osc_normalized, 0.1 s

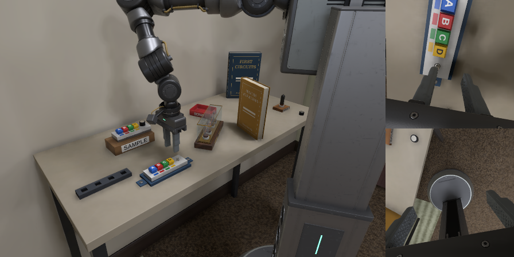R 379 -78 283, 0 0 -100, 0 -100 0, 110. L -60 495 75, 0 -1 -100, 55 84 -1, 38. Camera -782 213 541, 85 24 -46, 28 -96 0

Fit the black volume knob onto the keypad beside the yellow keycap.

[0.000, 0.000, 0.000, 0.000, 0.000, 0.000, -1.00, 0.161, 0.023, -0.019, 0.000, 0.000, 0.000, 0.31]
